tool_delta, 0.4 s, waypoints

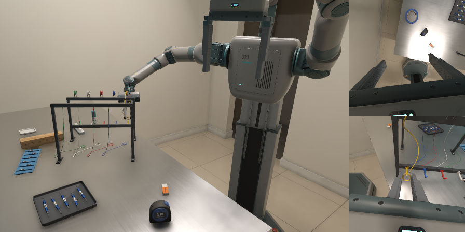R -249 507 1365, 8 60 -80, -100 4 -8, 25. L 149 105 643, 0 100 0, -85 0 53, 128. Base. Camera 617, 1 34 94, 100 -3 0

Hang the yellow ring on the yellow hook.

R495500526500500500495 L500500500500500500500 B500500500
